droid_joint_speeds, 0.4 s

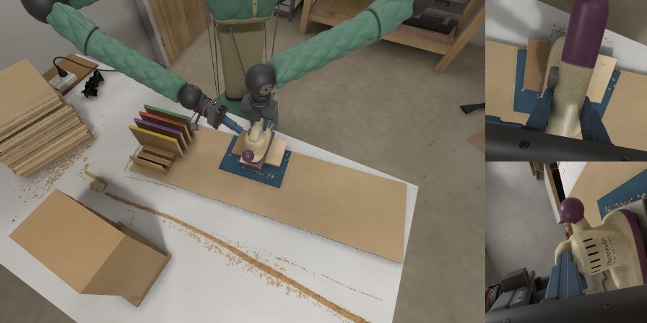R joints 96 47 -125 115 -53 -23 48, 782 -69 974, 60 77 -23, -14 -18 -97, 0. L joints 93 27 -103 100 -91 78 -132, 762 5 961, 1 1 -100, 43 90 1, 34. Torso joints 712. Base. Camera 1306 -76 1669, -49 1 -87, 8 100 -3

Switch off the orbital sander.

[-0.05, 0.04, 0.02, 0.00, -0.08, 0.01, 0.02, 1.00, -0.04, -0.03, 0.01, -0.01, -0.04, -0.01, 0.03, 0.78, 0.025, 0.000, 0.000, -0.002]
